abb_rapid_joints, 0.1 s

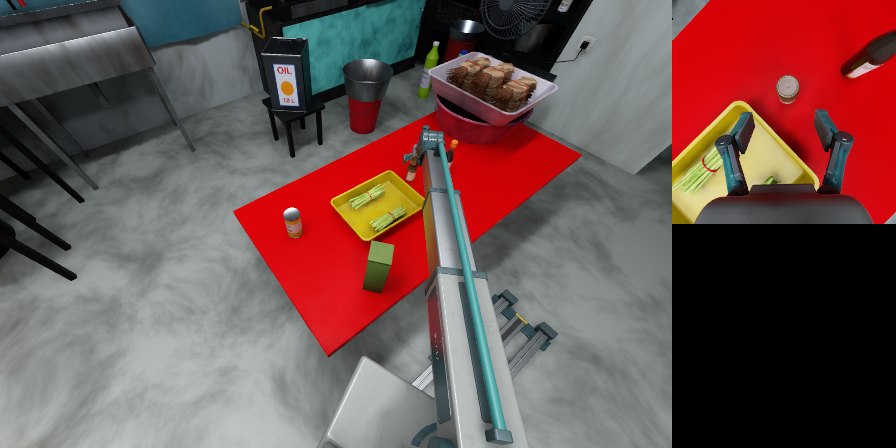R joints -22 84 228 173 1 -52 -1, 951 371 147, 48 20 -85, 39 -92 0, 76. Torso joints 395. Base. Camera 18 207 926, 51 30 -81, 51 -86 0
MoveAbsJ [-22.2,83.8,228.3,172.6,0.6,-52.4,-1.0], vmax, fine, tool0;
g_MoveTo 76.0;
Set_torso [395.2];
Set_base [0.0,0.0,0.0];

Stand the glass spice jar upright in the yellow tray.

MoveAbsJ [-21.9,83.5,235.4,180.1,0.1,-52.1,0.1], vmax, fine, tool0;
Set_base [-0.1,0.1,0.0];
